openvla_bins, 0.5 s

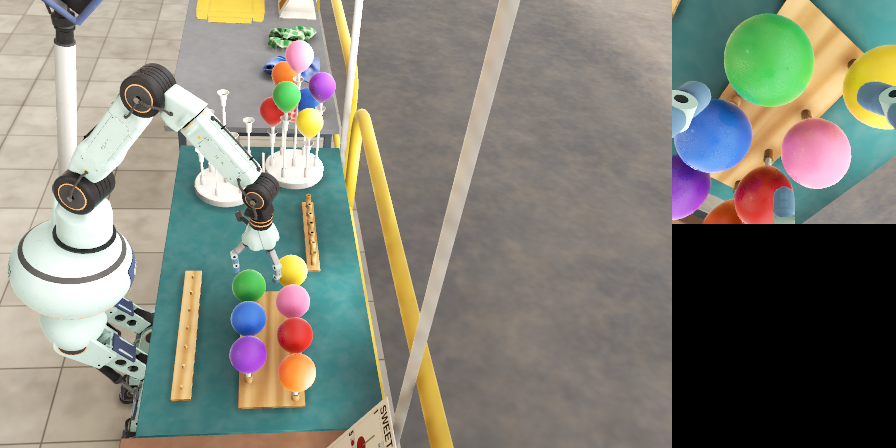R -203 111 1730, -8 75 65, 97 -10 23, 109, tips 0 -63 147, 54 32 147, -54 31 146. Base. Camera 1435, 8 -76 -65

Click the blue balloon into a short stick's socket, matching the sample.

112 183 81 125 150 146 198 128 128 128 128 128 128 128 128 128 128 128 128
